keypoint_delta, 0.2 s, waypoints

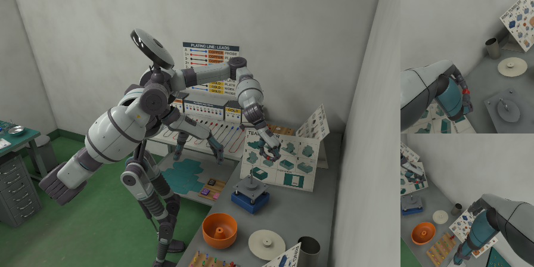R -28 553 788, 1 100 0, 99 -1 -11, 119, tips 21 -14 152, 30 130 154, 6 130 155. L 324 861 1189, 3 100 -3, -72 4 70, 3, tips 24 -41 132, 27 -74 134, 9 -56 78. Base. Camera 1127, -2 51 86, 100 3 0

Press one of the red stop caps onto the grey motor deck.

R500500501t500500500i500500500m500500500 L491552482505500496498500502t501492497i501508496m500500500 B500500500
